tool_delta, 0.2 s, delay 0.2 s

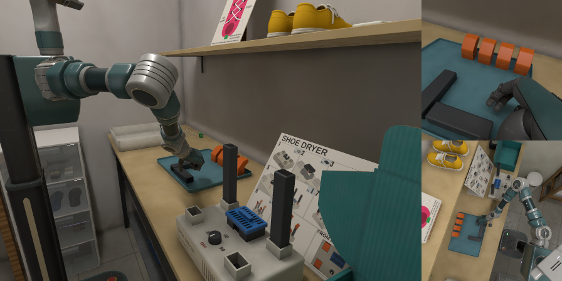R -98 419 977, -25 88 41, 86 0 51, 49, tips 15 15 125, 24 79 126, 6 78 126, -10 41 66, -21 39 60. Base. Camera 497, 0 30 96, 100 1 0

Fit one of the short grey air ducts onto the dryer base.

R504501503500500499499t500500500i500499500m500500500r500500500l500500499 B500500500
